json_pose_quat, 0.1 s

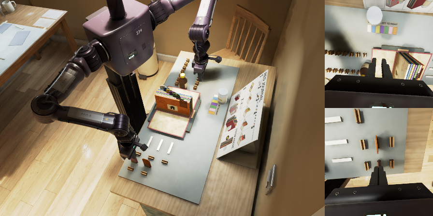R 383 -331 85, 1 -1 -100, 37 -93 1, 1. L 379 199 198, 0 0 -100, 37 -93 0, 14. Base. Camera 961 -565 1185, -48 39 -79, 72 69 -10
{"right": {"position": [0.383, -0.331, 0.085], "rotation": [0.004, 0.982, 0.190, 0.002], "gripper": 0.001}, "left": {"position": [0.379, 0.199, 0.198], "rotation": [0.001, 0.982, 0.191, 0.002], "gripper": 0.014}, "base": [0.000, 0.000, 0.000]}

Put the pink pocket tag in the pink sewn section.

{"right": {"position": [0.383, -0.330, 0.086], "rotation": [0.002, 0.982, 0.191, 0.001], "gripper": 0.000}}
